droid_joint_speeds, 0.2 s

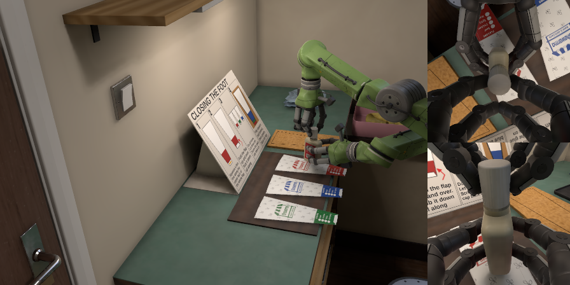R joints -47 -36 70 58 82 94 -35, 512 -71 852, 82 -47 -34, -50 -87 0, 22, tips 18 -19 145, 18 18 146, -18 19 146, -18 -19 146. L joints -32 23 71 14 126 140 37, 534 -83 922, 0 0 -100, 52 85 0, 17, tips 19 16 145, 18 -17 145, -18 -4 146, -18 5 146. Torso joints 631. Base. Camera 345 1224 1572, 33 -82 -46, -94 -34 -6

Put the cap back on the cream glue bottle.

[0.00, 0.01, -0.01, -0.04, 0.00, -0.02, 0.05, 0.94, 0.000, 0.000, 0.000, 0.000, 0.000, 0.000, 0.000, 0.000, 0.000, 0.000, 0.000, 0.000, -0.07, -0.09, 0.03, 0.06, 0.01, -0.02, -1.76, 0.98, 0.000, 0.000, 0.000, 0.000, 0.000, 0.000, 0.000, 0.000, 0.000, 0.000, 0.000, 0.000, 0.015, 0.000, 0.000, 0.00]
